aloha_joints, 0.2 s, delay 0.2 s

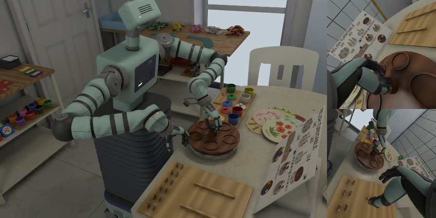R joints 26 90 -14 122 123 -66 -6, 420 -287 941, 0 0 -100, 51 86 0, 52, tips 13 7 105, 20 72 105, 5 72 105. L joints 79 35 -75 115 67 -99 111, 462 -16 859, 2 0 -100, -96 30 -1, 31, tips 13 -17 105, 20 -61 106, 5 -61 105. Torso joints 203. Base. Camera 819 -1021 1637, -44 72 -53, 87 48 -7
[1.382, 0.611, -1.306, 2.008, 1.162, -1.722, 1.943, 0.39, 0.013, -0.017, 0.105, 0.020, -0.061, 0.106, 0.005, -0.061, 0.105, 0.453, 1.572, -0.245, 2.127, 2.146, -1.146, -0.113, 0.64, 0.013, 0.007, 0.105, 0.020, 0.072, 0.105, 0.005, 0.072, 0.105, 0.203, 0.000, 0.000, 0.000]

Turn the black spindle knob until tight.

[1.361, 0.669, -1.287, 2.015, 1.123, -1.520, 1.648, 0.30, 0.013, -0.016, 0.105, 0.020, -0.051, 0.106, 0.005, -0.053, 0.105, 0.456, 1.571, -0.247, 2.127, 2.145, -1.147, -0.110, 0.64, 0.013, 0.007, 0.105, 0.020, 0.071, 0.105, 0.005, 0.072, 0.105, 0.203, 0.000, 0.000, 0.000]
